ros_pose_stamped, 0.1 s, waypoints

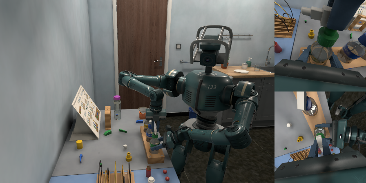R 351 -148 182, -1 0 -100, -61 79 1, 15. L 352 -155 77, 43 -77 -47, -87 -49 1, 57. Base. Camera 1183 385 753, -74 -59 -33, -63 78 1
right_pose: {position: {x: 0.3506, y: -0.1484, z: 0.1821}, orientation: {x: 0.323, y: -0.946, z: -0.003, w: 0.002}}
right_gripper: {position: 0.0146}
left_pose: {position: {x: 0.3522, y: -0.1548, z: 0.0767}, orientation: {x: 0.743, y: -0.430, z: 0.441, w: 0.261}}
left_gripper: {position: 0.0570}
base: {forward: 0.0000, left: 0.0000, turn_left: 0.000}

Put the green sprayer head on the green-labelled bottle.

right_pose: {position: {x: 0.3504, y: -0.1483, z: 0.1821}, orientation: {x: 0.263, y: -0.965, z: -0.003, w: 0.001}}
right_gripper: {position: 0.0000}
left_pose: {position: {x: 0.3526, y: -0.1546, z: 0.0766}, orientation: {x: 0.746, y: -0.426, z: 0.442, w: 0.260}}
left_gripper: {position: 0.0473}
base: {forward: -0.0004, left: -0.0001, turn_left: 0.000}
